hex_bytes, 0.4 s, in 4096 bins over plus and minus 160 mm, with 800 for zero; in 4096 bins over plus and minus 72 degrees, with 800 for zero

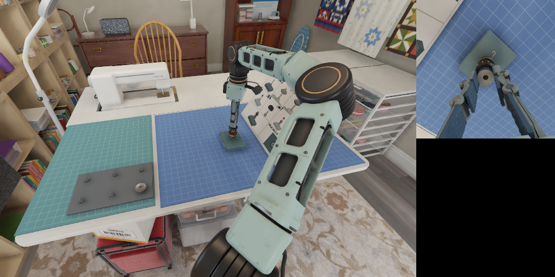R 111 484 667, 2 100 1, -34 1 -94, 26. Base. Camera 615, 0 66 75, 100 0 0

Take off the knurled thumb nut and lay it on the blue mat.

7F67FE7FF80480130CDD2800800800
